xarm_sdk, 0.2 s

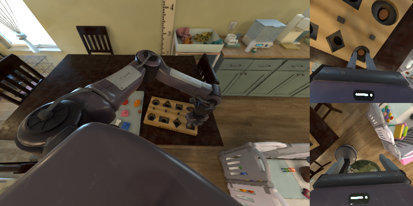R 431 -410 300, 0 0 -100, 0 -100 0, 110. L 464 -1 58, 0 0 -100, 68 -73 0, 26. Base. Head 35 55. Camera 116 38 672, 47 33 -82, 57 -82 0
right.set_servo_cartesian([430.5, -409.7, 300.4, -179.9, 0.1, 0.0])
right.set_gripper_position(850)
left.set_servo_cartesian([464.5, -0.6, 57.7, 180.0, 0.0, 43.1])
left.set_gripper_position(205)
base.move(0.0, 0.0, 0.0)
head.move(34.7, 55.0)

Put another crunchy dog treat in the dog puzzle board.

right.set_servo_cartesian([430.5, -409.6, 300.5, -179.9, 0.1, 0.0])
left.set_servo_cartesian([464.2, -1.5, 61.7, 180.0, 0.1, 43.1])
base.move(0.0, -0.1, 0.0)
head.move(34.6, 55.0)
